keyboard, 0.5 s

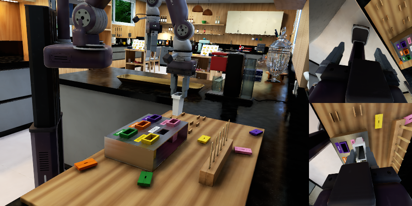R 102 203 885, 0 100 1, 88 0 -47, 33. L -12 67 1258, 0 100 0, 21 0 -98, 94. Base. Camera 404, 1 27 96, 100 -6 0

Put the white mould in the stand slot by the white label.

R> a48 f13 s86 x11 L> s1
